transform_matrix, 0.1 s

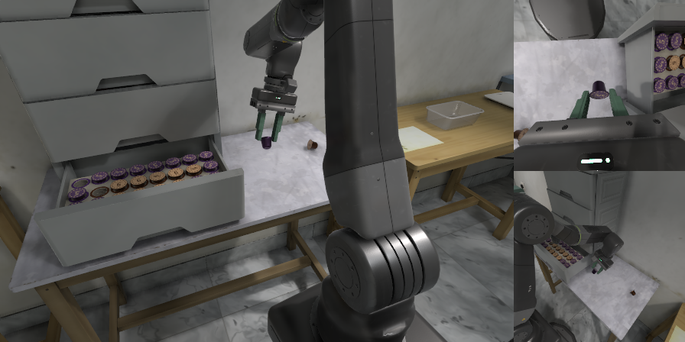R 515 -61 153, -14 29 -95, 12 95 27, 36. Base. Camera -117 287 536, 74 -37 -57, -45 -89 -1
matrix: -0.982 0.124 -0.143 0.515 0.079 0.955 0.287 -0.061 0.172 0.271 -0.947 0.153; gripper: 0.036
base: 0.000 0.000 0.000

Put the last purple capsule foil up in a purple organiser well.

matrix: -1.000 0.003 -0.008 0.510 0.000 0.959 0.284 -0.003 0.009 0.284 -0.959 0.173; gripper: 0.035
